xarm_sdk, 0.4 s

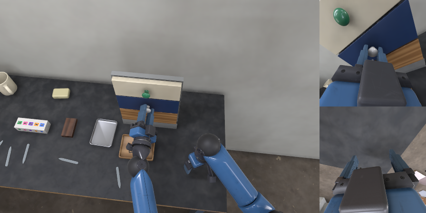R 450 -101 71, 0 0 -100, 0 -100 0, 94. L 691 18 210, 87 -50 0, -34 -59 -74, 29. Camera 257 155 1039, 45 -20 -87, -40 -92 0
right.set_servo_cartesian([449.6, -101.3, 71.5, 180.0, 0.0, 0.0])
right.set_gripper_position(850)
left.set_servo_cartesian([691.3, 18.2, 210.1, -90.1, -42.4, -119.7])
left.set_gripper_position(261)

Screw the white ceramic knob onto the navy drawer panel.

right.set_servo_cartesian([449.5, -101.1, 71.5, 180.0, 0.0, 0.0])
left.set_servo_cartesian([691.6, 18.2, 210.6, -89.7, 6.4, -120.0])
left.set_gripper_position(226)
